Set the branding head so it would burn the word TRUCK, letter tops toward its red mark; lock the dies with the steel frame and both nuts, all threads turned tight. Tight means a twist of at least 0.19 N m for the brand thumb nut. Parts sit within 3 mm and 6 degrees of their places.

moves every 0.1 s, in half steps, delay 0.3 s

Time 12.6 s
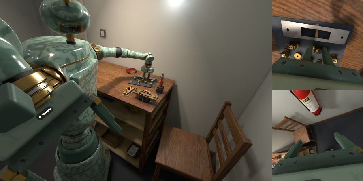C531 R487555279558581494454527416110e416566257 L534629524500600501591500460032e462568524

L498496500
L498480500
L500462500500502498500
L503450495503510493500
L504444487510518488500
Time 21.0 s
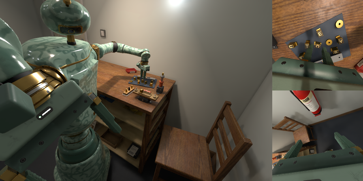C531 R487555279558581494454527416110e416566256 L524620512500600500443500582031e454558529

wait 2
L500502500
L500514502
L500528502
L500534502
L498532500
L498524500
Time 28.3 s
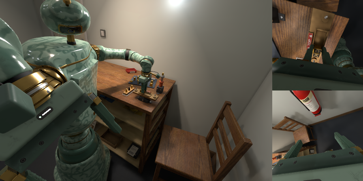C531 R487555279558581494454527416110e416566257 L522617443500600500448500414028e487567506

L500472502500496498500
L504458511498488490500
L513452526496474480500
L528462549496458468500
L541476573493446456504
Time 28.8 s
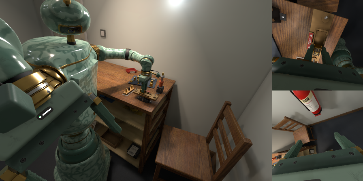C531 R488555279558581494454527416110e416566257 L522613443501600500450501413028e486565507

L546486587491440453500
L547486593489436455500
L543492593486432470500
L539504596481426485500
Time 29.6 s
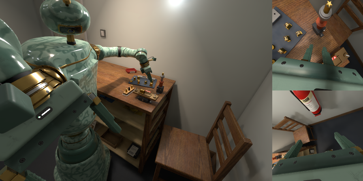C531 R487555279558581494454527416110e416566256 L538606475541591507533492406032e466566523

L516530562473452540500
L513534546482462532500
L508532529490474520500
L502526512496488509500
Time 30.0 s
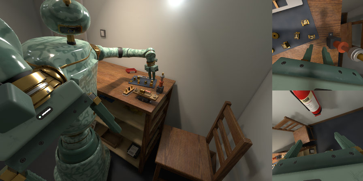C531 R487555279558581494454527416110e416566256 L543613491513599497572489432032e471568520

L498516502
L498506500
hold
hold
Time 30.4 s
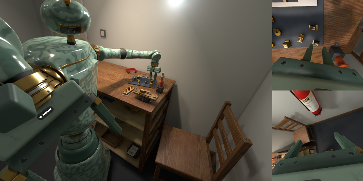C531 R487555279558581494454527416110e416566257 L545619496500600491583495445032e474570517

hold
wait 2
L498514500
L496530501
L496534499500502500500
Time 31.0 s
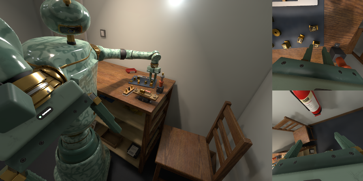C531 R487555279558581494454527416110e416566257 L545620496501600491583495445032e474570517

L498532500
L498524500
L498518500
L500510500
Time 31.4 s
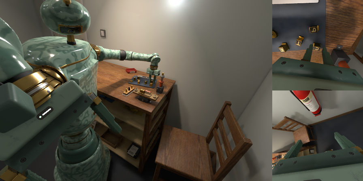C531 R487555279558581494454527416110e416566257 L544626496501600491583495444032e473572517

hold
hold
hold
hold
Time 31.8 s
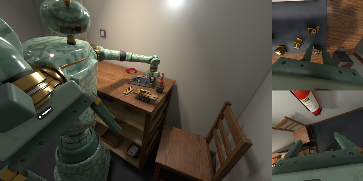C531 R487555279558581494454527416110e416566257 L544629496501600491583495444032e473574517

hold
hold
L498496500
L496496501500502500469
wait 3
L500496498
L500482498
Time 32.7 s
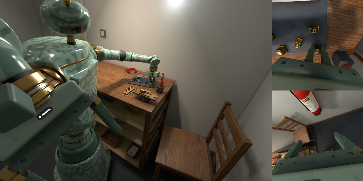C531 R487555279558581494454527416110e416566257 L544629497501600491582495443022e473573517

L500464500
L500452498503508493500
L500446490507518486500
L498444470517532472500
L494446448525544462500
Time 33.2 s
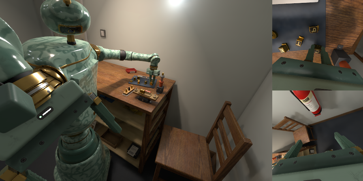C531 R488555279558581494454527416110e416566257 L544623496502600492581494441022e472571518

L488456431530552457500
L486462419531556459500
L484460409529564470500
L479454402526570485500
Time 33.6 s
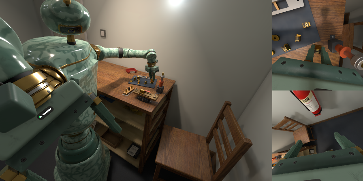C531 R487555279558581494454527416110e416566257 L543612487527596505558488419022e467568522

L473468397521572504500
L468490398516568521500
L464502401512564538500
L463502407510558551500
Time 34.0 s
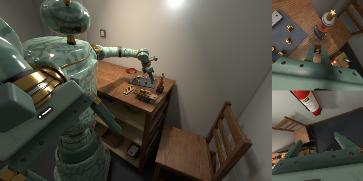C531 R487555279558581494454527416110e416566256 L538604467542591505511501401022e471566520

L462506414509552553500
L464512422507546547500
L475526448505536536500
L487536476502524520500
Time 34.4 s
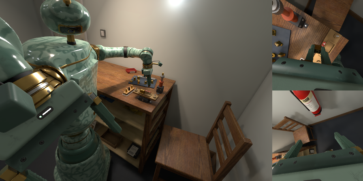C531 R488555279558581494454527416110e416566256 L530605447512599501467505406022e486562507

L495536495500512508500
L498528500
L498514500
hold
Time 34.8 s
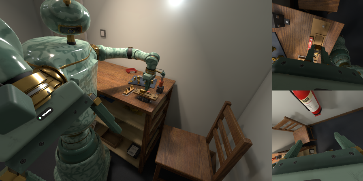C531 R488555279558581494454527416110e416566256 L527612440494600503448500414022e493563500

hold
L500498502
hold
hold
hold
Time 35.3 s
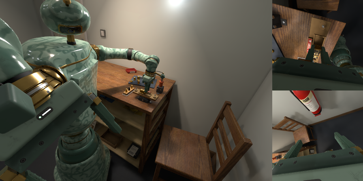C531 R487555279558581494454527416110e416566256 L527614440495600503448500414022e492564500

L495502503
L491506506500498500500
L493508504
L494508501
L496508501
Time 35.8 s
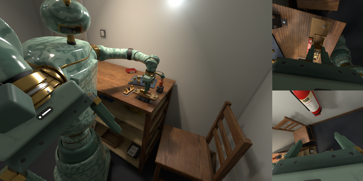C531 R487555279558581494454527416110e416566257 L526614440495600503448500414022e492565501

L498510500
L500510502
L500508502
L500504502
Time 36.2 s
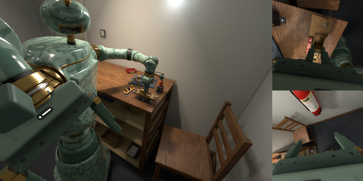C531 R487555279558581494454527416110e416566257 L525616441494600503449500414022e491565501

hold
hold
L500500500500500500500
hold
hold
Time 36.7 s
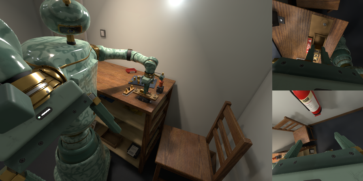C531 R487555279558581494454527416110e416566256 L525617441494600503449500414022e491566501

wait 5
L500500500500500500510
L500500500500500500506
hold
L498498500
L498494500
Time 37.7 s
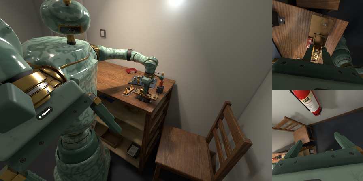C531 R487555279558581494454527416110e416566257 L525617441494600503449499414028e491566501

L500480502500502498500
L503466505499504496500
L508454521500512488500
L515456546499522476500
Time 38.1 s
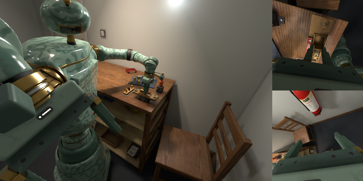C531 R487555279558581494454527416110e416566257 L525615441495600503449500414028e491565501

L530468582502534459500
L542482610509542445500
L547488621522546438500
L550488620533544440504
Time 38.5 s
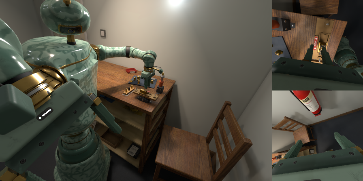C531 R487555279558581494454527416110e416566257 L529607450513599502437510423028e484560510

L560484617543544451500
L561482614550544464500
L536490609550542486500
L501502606549542509500
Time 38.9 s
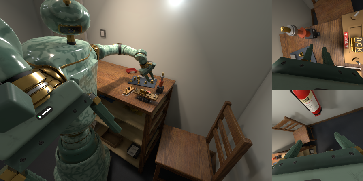C531 R487555279558581494454527416110e416566256 L541604475554583511429553454032e464560524

L450518600541542533500
L416528592531542551500
L406532592517542564500
L415532594503542569500
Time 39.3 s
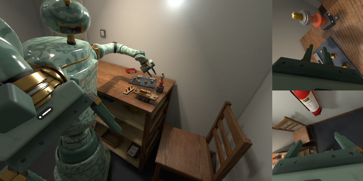C531 R487555279558581494454527416110e416566256 L542605497557580520419558497032e452558529

L422530599489544567500
L427528594481542559500
L441528573480534543500
L459530551485524527500
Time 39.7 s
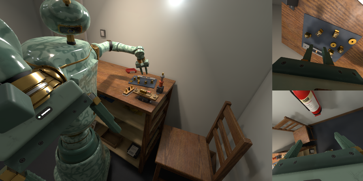C531 R487555279558581494454527416110e416566256 L524612518521597513406516529032e443556531

L480528524493514514500
L493524507
hold
L500504500
